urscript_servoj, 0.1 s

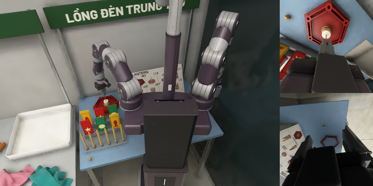R joints 32 16 11 142 1 11 35, 260 -310 277, 0 0 -100, -93 -38 0, 94. L joints 37 45 37 73 0 25 3, 393 441 127, -1 -1 -100, 64 -77 0, 4. Torso joints 859. Base. Camera -665 77 1140, 72 6 -69, 4 -100 -5
servoj([0.5529, 0.2836, 0.1979, 2.4727, 0.0124, 0.1869, 0.6167]) # right
rq_move(0) # right
servoj([0.6482, 0.7852, 0.6453, 1.2791, -0.0025, 0.4412, 0.0536]) # left
rq_move(245) # left
set_torso([0.859])
set_base([0.000, 0.000, 0.0000])

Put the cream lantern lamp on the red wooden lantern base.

servoj([0.6477, 0.7988, 0.6472, 1.2704, -0.0026, 0.4335, 0.0544]) # left
rq_move(254) # left
